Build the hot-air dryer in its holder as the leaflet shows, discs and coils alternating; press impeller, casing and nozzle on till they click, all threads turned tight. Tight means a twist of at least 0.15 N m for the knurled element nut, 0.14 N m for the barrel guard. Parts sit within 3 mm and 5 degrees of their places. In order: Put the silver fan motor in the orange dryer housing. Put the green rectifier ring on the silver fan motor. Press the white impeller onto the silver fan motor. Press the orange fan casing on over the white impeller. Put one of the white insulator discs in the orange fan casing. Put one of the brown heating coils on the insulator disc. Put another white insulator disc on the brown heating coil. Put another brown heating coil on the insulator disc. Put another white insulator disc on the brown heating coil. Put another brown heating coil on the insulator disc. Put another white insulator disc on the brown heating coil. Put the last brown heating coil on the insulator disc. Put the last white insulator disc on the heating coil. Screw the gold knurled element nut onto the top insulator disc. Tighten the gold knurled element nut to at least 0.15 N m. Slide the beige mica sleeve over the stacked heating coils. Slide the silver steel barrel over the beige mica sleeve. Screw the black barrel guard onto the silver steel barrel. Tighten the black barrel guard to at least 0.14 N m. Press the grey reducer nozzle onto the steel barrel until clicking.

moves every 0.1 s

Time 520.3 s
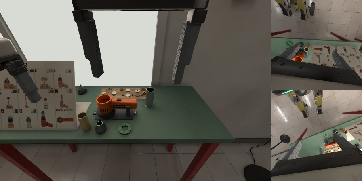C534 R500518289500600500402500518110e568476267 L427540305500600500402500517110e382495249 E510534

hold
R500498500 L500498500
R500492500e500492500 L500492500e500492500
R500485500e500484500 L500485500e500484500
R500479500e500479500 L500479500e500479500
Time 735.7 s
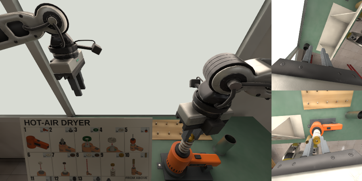C537 R541578295500600500600500506023e610523272 L451560329500600500508500400028e392519291 E509537

R500501501500552500500
R500501501500552500500
R500501500500551500500
R500501500500551500500e500495499
R500501501500552500500
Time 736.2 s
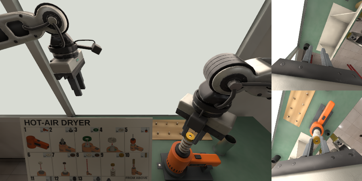C537 R541578295500600500561500421023e610522271 L451559329500600500508500400028e392519291 E509537

R500501501500552500500
R500501500500548500500
R500501500500530500500
hold
hold
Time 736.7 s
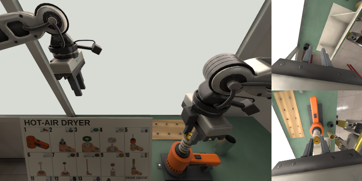C537 R541578295500600500509500400023e610521271 L451560329500600500508500400028e392519291 E509537

hold
R500501500500500500510
R500501500500500500508
hold
R500500500
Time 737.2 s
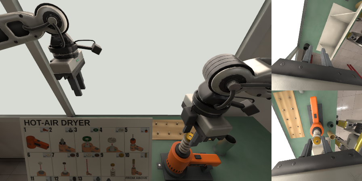C537 R541578295500600500509500400031e610521271 L451560329500600500508500400028e392519291 E509537

R500500500500488500500
R500499500500467500500e500500500
R500499500500453500500
R500500500500448500500
R500500500500448500500
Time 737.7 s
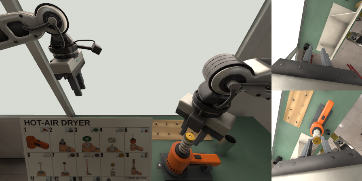C537 R541578295500600500573500431031e610522272 L451560329500600500508500400028e392519291 E509537

R500500501500448500500e501501500
R500500500500448500500
R500500500500448500500
R500500500500448501500
R500500500500448500500
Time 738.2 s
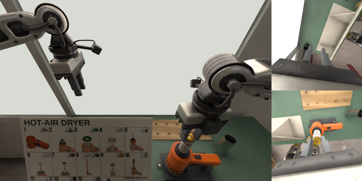C537 R541578295500600499598501522031e610524272 L451560329500600500508500400028e392519291 E509537

R501500500500448500500e500501500
R500500500500448500500
R500500500500448500500
R500500500500447500500
R500500500500448500500
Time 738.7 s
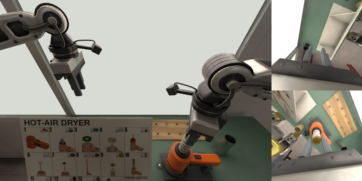C537 R541578295500600500535500594031e610526272 L451559329500600500508500400028e392519291 E509537

R500500500500448500500e500500500
R500500500500448500500
R500500500500448500500
R500500500500448500500
R500500500499448500500
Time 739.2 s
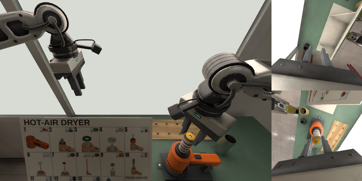C537 R541578295501600500442500581031e609527272 L451559329500600500508500400028e392519291 E509537

R500500500499448500500
R500500500500448500500e500501500
R500500500500448500500
R500500500500448500500
R500500500500448500500
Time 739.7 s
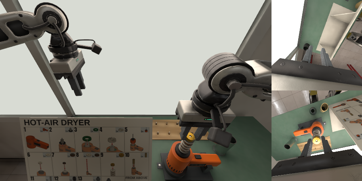C537 R541578295501600500400501496031e609529273 L451559329500600500508500400028e392519291 E509537

R500500500500448500500e502501499
R500500500500460500500
R500500500500480500500
hold
hold
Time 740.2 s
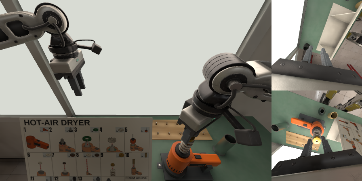C537 R541578295500600501413501451031e610529273 L451559329500600500508500400028e392519291 E509537

R500500500500501500468
hold
hold
hold
R500500500500504500500
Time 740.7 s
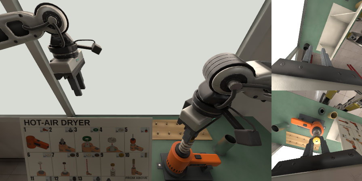C537 R541578295500600501412500452022e610529273 L451559329500600500508500400028e392519291 E509537

R500501500500522500500
R500501500500541500500
R500501500500550500500
R500501500500552500500e499494500
R500501500500552500500
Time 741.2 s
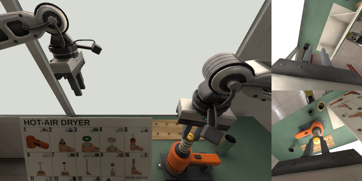C537 R541578295501600500405500530022e609528273 L451559329500600500508500400028e392519291 E509537

R500501500500552500500
R500501500500553500500
R500501500500553500500
R500501500500552500500
R500501500500552500500e501496499
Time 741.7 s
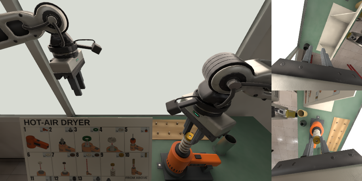C537 R542578295501600500473500596022e610527272 L451559329500600500508500400028e392519291 E509537

R499501500500552500500
R499501500500552500500
R499501500500552500500
R500501500500552500500
R500501501500552500500e502494498
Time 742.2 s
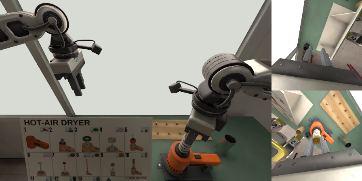C537 R541578295500600499565500576022e610526272 L451559329500600500508500400028e392519291 E509537

R500501501500553500500
R499501501500553500500
R499501500501552500500
R500501500501552500500
R500501501500552500500
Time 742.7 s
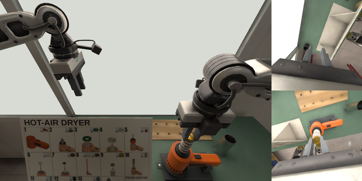C537 R541578295500600500599500487022e610524272 L451559329500600500508500400028e392519291 E509537

R500501501500552500500e500495499
R500501501500552500500
R500501501500552500500
R500501501500553500500
R500501501500553500500
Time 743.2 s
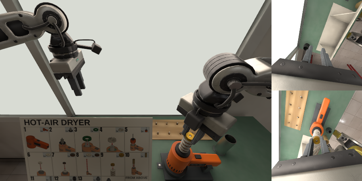C537 R541578295499600500544500410022e610522271 L451559329500600500508500400028e392519291 E509537

R500501500500548500500e500495499
R500501500500530500500
R500501500500511500500
hold
hold
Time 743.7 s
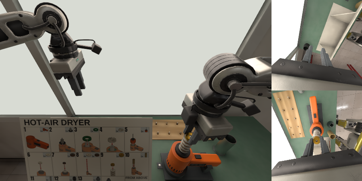C537 R541578295499600500508500400022e610520271 L451559329500600500508500400028e392519291 E509537

R501501500500499500510
hold
hold
hold
R499500501500497500500
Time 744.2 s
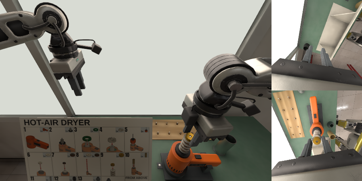C537 R541578295499600500509500400032e610520271 L451559329500600500508500400028e392519291 E509537

R500500501500479500500
R500499500500459500500
R500499500500450500500
R500500500500448500500
R500500500500448500500e499501501
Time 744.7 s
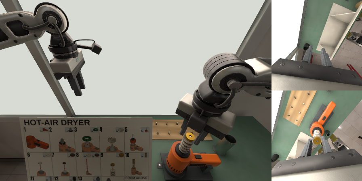C537 R541578295499600500578500437032e610523271 L451559329500600500508500400028e392519291 E509537

R500500500500449500500
R500500499500449500500
R500500500500448500500
R500500500500448500500
R500500500500449501500e499500500
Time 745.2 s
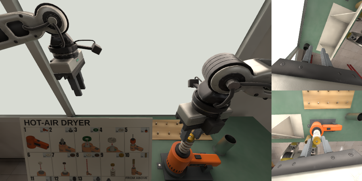C537 R541578295500600499596500529032e610524272 L451559329500600500508500400028e392519291 E509537

R500500500500449501500
R500500500501448500500
R500500500500448500500
R500500500500449500500
R500500500500449500500
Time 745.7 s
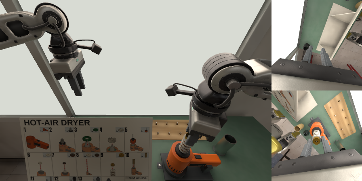C537 R541578295500600500530500595032e610526272 L451559329500600500508500400028e392519291 E509537

R500501500500448500500e501502500
R500500500500448500500
R500500500500449500500
R500500500500449500500
R500500500500449500500
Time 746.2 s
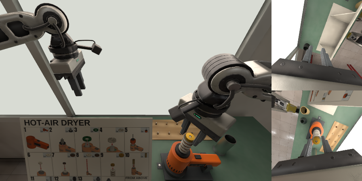C537 R541578295501600500438500579032e609528273 L451560329500600500508500400028e392519291 E509537

R500500500500449500500e500501500
R500500500500448500500
R500500500500448500500
R500500500500449500500
R500500500500449500500e499499500
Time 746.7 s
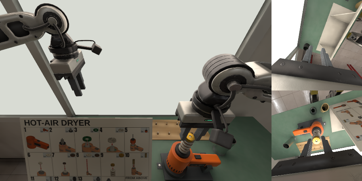C537 R541578295500600501400500493032e610529273 L451560329500600500508500400028e392519291 E509537

R500500500500452500500
R500500500500470500500
hold
hold
R500500500500500500500
R500500500500500500468
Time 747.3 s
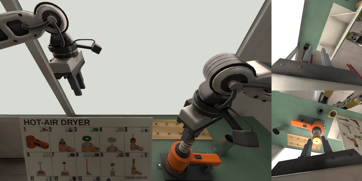C537 R541578295500600501409500458032e610529272 L451559329500600500508500400028e392519291 E509537

hold
hold
hold
R500500500500511500500
R500501500500532500500
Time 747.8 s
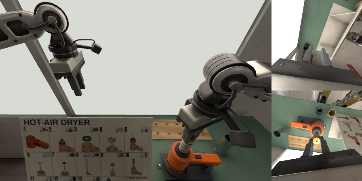C537 R541578295500600501404500470024e610529272 L451559329500600500508500400028e392519291 E509537

R500501500500546500500
R500501500500550500500
R500501500500551500500
R500501500500552500500e500496500
R500501500500551500500
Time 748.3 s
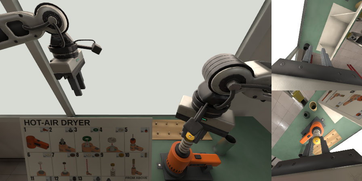C537 R541578295501600500421500561024e610529273 L451560329500600500508500400028e392519291 E509537

R500501500500551500500
R500501500500551500500
R500501500500551500500e501496499
R499501500500551500500
R499501500500552500500
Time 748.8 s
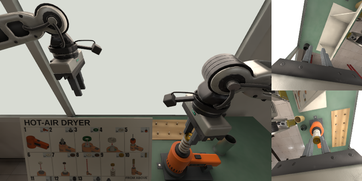C537 R541578295501600500505500600024e610527272 L451560329500600500508500400028e392519291 E509537

R499501500500551500500
R500501500500551501500e501497498
R500501501500551501500
R499501501500551500500
R499501500500551500500
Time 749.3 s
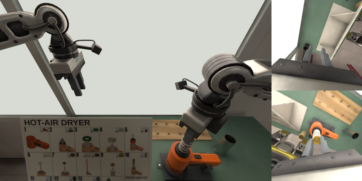C537 R541578295500600499585500553024e610525272 L451559329500600500508500400028e392519291 E509537

R500501500500551500500e500496499
R500501501500552500500
R500501501500552500500
R500501500500551500500
R500501500500551500500e500496499
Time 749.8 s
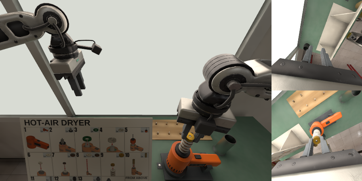C537 R541578295499600500592500460024e610524272 L451560329500600500508500400028e392519291 E509537

R500501501500551500500
R500501501500551500500
R500501501500551500500
R500501500500551500500e500495499
R500501500501540500500
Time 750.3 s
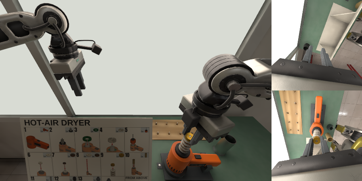C537 R541578295500600500521500402024e610522271 L451560329500600500508500400028e392519291 E509537

R500501500500519500500
R501501501500505500500
hold
hold
R500501500500499500510
R500501500500499500508
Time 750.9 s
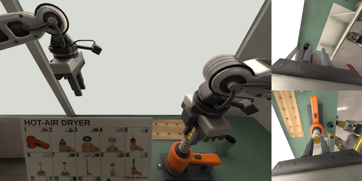C537 R541579295500600500512500401029e610521271 L451560329500600500508500400028e392519291 E509537

hold
hold
R500500500500489500500
R500499500500468500500
R500499501500454500500
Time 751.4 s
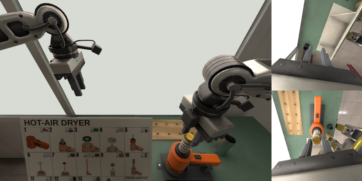C537 R541579295500600500534500406032e610522271 L451560329500600500508500400028e392519291 E509537

R500500500500450500500
R500500500501449500500e500502500
R500500500501449500500
R500500500500449500500
R500500500499449500500
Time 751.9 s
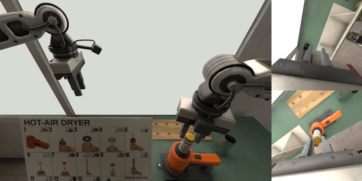C537 R541578295500600500596500473032e610524272 L451559329500600500508500400028e392519291 E509537

R500500500500450500500e501502500
R500500500500450500500
R501500500500449500500
R500500500500449500500
R500500500500449500500e501502500
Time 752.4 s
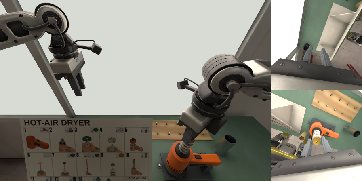C537 R541578295500600500577500563032e610526272 L451559329500600500508500400028e392519291 E509537

R500500500500449500500
R500500500500449500500
R500500500500449500500
R500500500500450500500e500500500
R500500500500450500500
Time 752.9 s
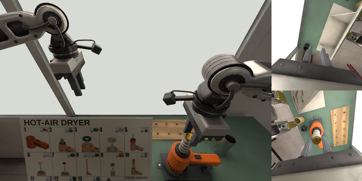C537 R541578295501600500493500600032e609527272 L451559329500600500508500400028e392519291 E509537

R500500500500449500500
R500500500500449500500
R500500500500449500500
R500500500499449500500
R500500500499450500500e500499500
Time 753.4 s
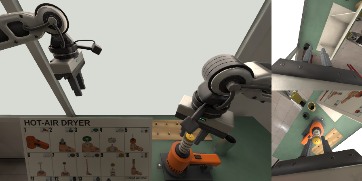C537 R541578295501600500414500551032e610529273 L451560329500600500508500400028e392519291 E509537

R500500500500450500500
R500500500500449500500
R500500500500449500500
R500500500500461500500
R500500500500481500500
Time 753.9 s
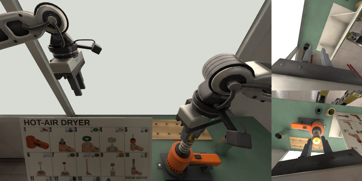C537 R541578295500600500406500465032e610530273 L451559329500600500508500400028e392519291 E509537

hold
hold
R500500500500500500492
hold
R500500500500500500492
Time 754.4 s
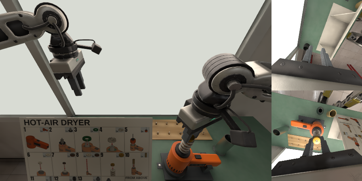C537 R541578295500600500408500461024e610530273 L451559329500600500508500400028e392519291 E509537

hold
R500500500500504500500
R500501500500522500492
R500501500500541500500e500497500
R500501500500550500500
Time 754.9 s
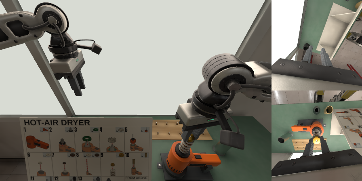C537 R541578295500600500400500492023e609530273 L451560329500600500508500400028e392519291 E509537

R500501500500552500500
R500501500500552500500
R500501500500551500500e501496499
R500501500500551500500
R500501500500552500500
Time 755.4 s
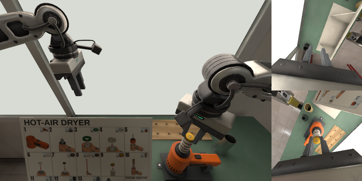C537 R542578295501600500437500578023e610528273 L451559329500600500508500400028e392519291 E509537

R499501500500552500500
R499501500500552500500
R499501500500552500500e501494499
R500501500500551500500
R500501500500551500500
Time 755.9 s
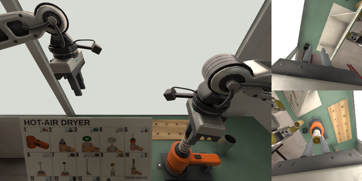C537 R542578295500600499529500596023e610526272 L451559329500600500508500400028e392519291 E509537

R499501500500552500500
R499502500500552500500
R499502501500552500500
R500502501500552500500e500495499
R500502501500551500500
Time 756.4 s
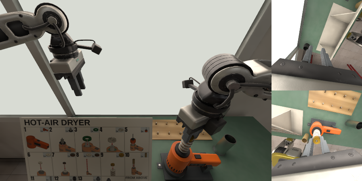C537 R541578295500600499596500529023e610525272 L451559329500600500508500400028e392519291 E509537

R500502501500552500500
R500502501500552500500
R500502501501552500500
R500502500501550500500
R500502500500539500500
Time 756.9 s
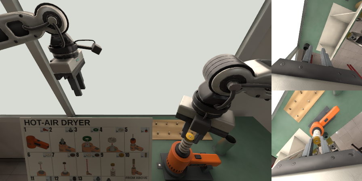C537 R541578295500600500579500439024e610524272 L451559329500600500508500400028e392519291 E509537

R500501501500525500500
R500501501500513500500e499496500
hold
hold
R500501500500509500500
